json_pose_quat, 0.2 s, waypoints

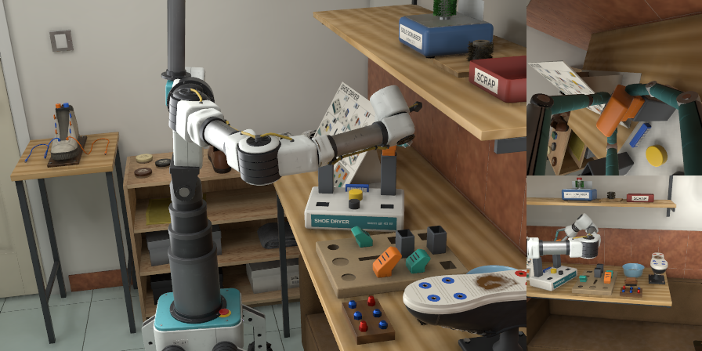R 615 -188 236, 19 78 -59, -18 -57 -80, 31, tips 0 -12 196, 24 10 199, -25 10 199. Base. Camera 203 -1986 888, 2 92 -38, 100 -5 -5
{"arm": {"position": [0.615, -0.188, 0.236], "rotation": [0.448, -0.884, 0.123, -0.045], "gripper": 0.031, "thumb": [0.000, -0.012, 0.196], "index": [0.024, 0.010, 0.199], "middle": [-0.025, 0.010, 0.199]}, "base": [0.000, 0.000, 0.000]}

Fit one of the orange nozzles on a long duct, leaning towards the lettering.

{"arm": {"position": [0.615, -0.188, 0.227], "gripper": 0.016, "thumb": [0.000, -0.006, 0.194], "index": [-0.005, 0.002, 0.190], "middle": [0.004, 0.002, 0.190]}}
